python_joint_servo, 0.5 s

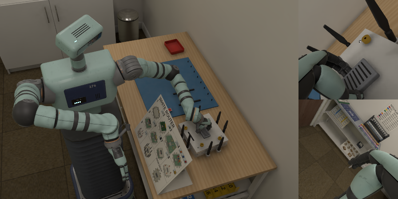R joints 124 33 -101 99 -120 77 -105, 477 42 349, 0 0 -100, 100 0 0, 81, tips 13 -10 103, 18 89 104, 3 90 105. L joints -16 59 5 108 59 -113 137, 274 584 73, -1 -1 -100, 3 -100 1, 38, tips 13 -14 104, 17 -64 105, 3 -64 105. Torso joints 322. Base. Camera 1042 -99 1405, -61 27 -74, 38 92 2
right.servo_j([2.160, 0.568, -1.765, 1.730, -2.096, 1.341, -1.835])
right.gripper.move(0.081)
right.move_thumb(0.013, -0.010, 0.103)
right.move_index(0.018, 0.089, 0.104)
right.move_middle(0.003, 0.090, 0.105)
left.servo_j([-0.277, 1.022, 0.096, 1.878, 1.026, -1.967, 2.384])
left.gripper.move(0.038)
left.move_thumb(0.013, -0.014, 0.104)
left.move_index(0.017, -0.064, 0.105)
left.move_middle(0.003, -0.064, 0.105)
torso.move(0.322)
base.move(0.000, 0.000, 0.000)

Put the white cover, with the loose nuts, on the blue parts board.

left.servo_j([-0.297, 1.056, 0.172, 1.940, 1.133, -2.068, 2.415])
left.gripper.move(0.023)
left.move_thumb(0.016, -0.047, 0.093)
left.move_index(0.017, -0.041, 0.098)
left.move_middle(0.003, -0.051, 0.101)
